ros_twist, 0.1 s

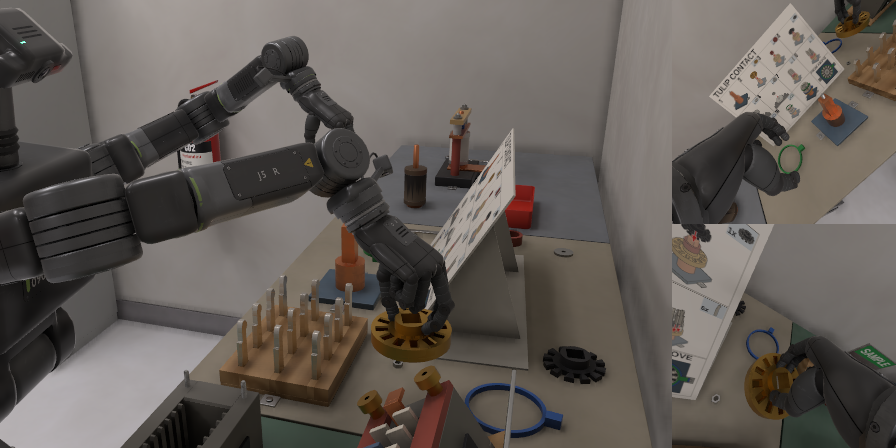R 667 -100 1026, 1 0 -100, 93 -36 1, 33, tips 15 22 124, 24 69 125, 6 71 125, -10 41 58, -21 40 53. L 480 348 1104, 0 -1 -100, -94 35 -1, 50, tips 15 -14 124, 24 -79 125, 6 -79 125, -10 -40 67, -21 -39 60. Base. Camera 695 -830 1430, -16 92 -36, 99 17 -1

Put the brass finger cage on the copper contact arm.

right_twist: {linear: {x: -0.109, y: 0.231, z: 0.086}, angular: {x: 0.00, y: -0.02, z: 0.84}}
right_gripper: {position: 0.018}
right_thumb: {thumb_x: 0.000, thumb_y: 0.000, thumb_z: 0.000}
right_index: {index_x: 0.000, index_y: 0.000, index_z: 0.000}
right_middle: {middle_x: 0.000, middle_y: 0.000, middle_z: 0.000}
right_ring: {ring_x: 0.000, ring_y: 0.000, ring_z: 0.000}
right_little: {little_x: 0.000, little_y: 0.000, little_z: 0.000}
left_twist: {linear: {x: 0.003, y: 0.004, z: -0.003}, angular: {x: 0.00, y: 0.00, z: 0.00}}
left_gripper: {position: 0.050}
left_thumb: {thumb_x: 0.000, thumb_y: 0.000, thumb_z: 0.000}
left_index: {index_x: 0.000, index_y: 0.000, index_z: 0.000}
left_middle: {middle_x: 0.000, middle_y: 0.000, middle_z: 0.000}
left_ring: {ring_x: 0.000, ring_y: 0.000, ring_z: 0.000}
left_little: {little_x: 0.000, little_y: 0.000, little_z: 0.000}
cmd_vel: {linear: {x: 0.000, y: 0.000}, angular: {z: 0.00}}
